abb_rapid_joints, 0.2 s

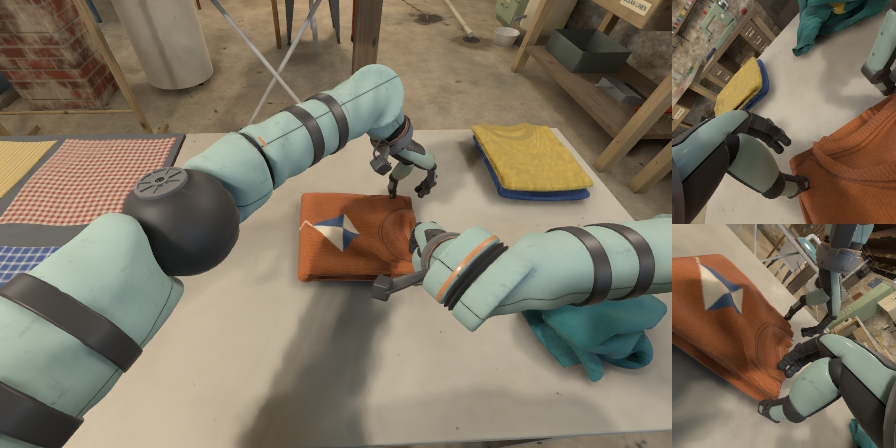R joints 78 60 -67 140 81 -126 146, 464 -147 36, 11 -2 -99, 98 -18 11, 40, tips 13 13 104, 18 66 106, 3 66 105. L joints 105 3 -67 29 122 -73 -19, 614 -161 39, -1 7 -100, -17 98 7, 40, tips 12 -13 104, 18 -66 105, 3 -66 105. Torso joints 140. Base. Head -3 35. Camera 220 -7 442, 63 -4 -78, -5 -100 1
T_ROB_R: MoveAbsJ [78.2,60.3,-67.0,139.6,80.8,-125.8,145.6], vmax, fine, tool0;
T_ROB_R: g_MoveTo 40.3;
T_ROB_R: Set_thumb [12.7,12.9,104.5];
T_ROB_R: Set_index [17.6,65.9,105.6];
T_ROB_R: Set_middle [3.3,65.8,105.0];
T_ROB_L: MoveAbsJ [104.7,3.2,-67.4,29.0,121.7,-72.5,-18.9], vmax, fine, tool0;
T_ROB_L: g_MoveTo 39.8;
T_ROB_L: Set_thumb [12.4,-13.3,104.5];
T_ROB_L: Set_index [18.1,-65.7,105.1];
T_ROB_L: Set_middle [3.4,-65.7,105.1];
Set_torso [140.5];
Set_base [0.0,0.0,0.0];
Set_head [-3.0,35.4];

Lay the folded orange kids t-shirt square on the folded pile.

T_ROB_R: MoveAbsJ [76.9,60.0,-67.4,139.1,78.6,-125.0,144.8], vmax, fine, tool0;
T_ROB_R: g_MoveTo 40.6;
T_ROB_R: Set_thumb [12.8,12.7,104.5];
T_ROB_R: Set_index [17.6,66.0,105.5];
T_ROB_R: Set_middle [3.4,65.9,105.0];
T_ROB_L: MoveAbsJ [102.7,8.3,-71.6,40.8,115.7,-65.1,-7.6], vmax, fine, tool0;
T_ROB_L: g_MoveTo 39.9;
T_ROB_L: Set_thumb [12.6,-12.8,104.5];
T_ROB_L: Set_index [18.1,-65.8,105.0];
T_ROB_L: Set_middle [3.5,-66.0,105.1];
Set_base [0.0,0.1,0.0];
